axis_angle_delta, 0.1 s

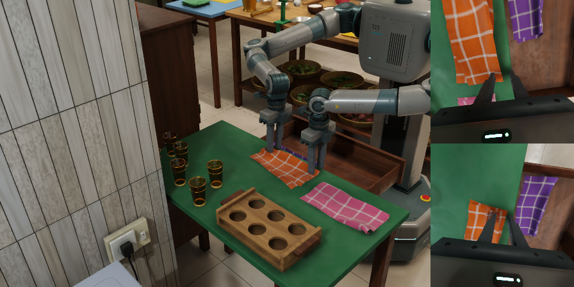R 666 -109 767, 5 0 -100, -100 0 -6, 34. L 664 89 767, 0 0 -100, -100 0 0, 40. Base. Camera 1695 837 1648, -53 -67 -52, -76 65 -7

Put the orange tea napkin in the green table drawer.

right position: 0.0 0.1 -0.3; gripper: 3.0
left position: 0.1 0.0 -0.4
base: 0.0 0.0 0.0
